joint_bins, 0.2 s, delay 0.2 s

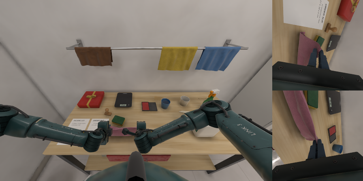R joints 70 17 -116 111 15 -84 25, 424 -26 887, 71 1 -71, 71 0 71, 3. L joints 74 44 -124 122 5 -71 22, 428 175 886, 70 0 -71, 71 0 70, 8. Torso joints 487. Base. Head 0 38. Camera 115 0 1428, 79 0 -62, 0 -100 0

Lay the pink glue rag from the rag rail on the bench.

125 125 122 129 124 125 135 9 121 127 125 128 120 125 133 15 128 128 128 128 128 128
